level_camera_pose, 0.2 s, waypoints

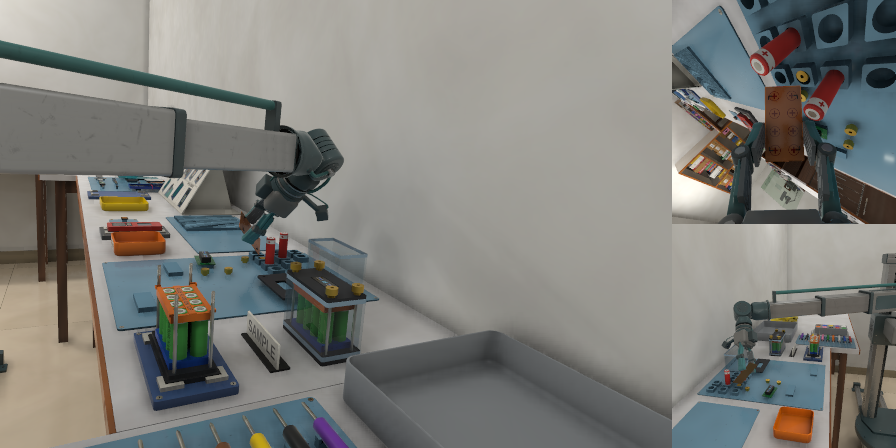R -155 202 928, -56 71 41, 11 56 -82, 45. Base. Camera 1086, 2 19 98, 100 -9 0
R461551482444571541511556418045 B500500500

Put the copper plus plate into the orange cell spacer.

R461552482444571541511556418037
